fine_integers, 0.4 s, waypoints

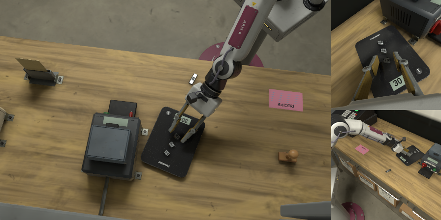R 747 273 915, 70 13 -70, 18 -98 0, 43. Camera 966 442 1902, -22 -25 -94, -79 61 2
74735,27255,91464,-28191,-2558,-11869,4261

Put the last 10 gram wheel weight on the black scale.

69554,26311,97574,-28167,-2566,-11944,10324
